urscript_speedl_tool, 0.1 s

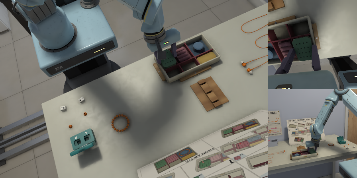R 11 595 405, 13 95 -30, -92 1 -40, 49. Base. Camera 1419, -12 89 44, 99 13 0

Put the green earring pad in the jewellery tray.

speedl(in_tool([0.000, 0.000, 0.000, 0.00, 0.00, 0.00]), a=5)
rq_move(102)
set_base([0.000, 0.000, 0.00])
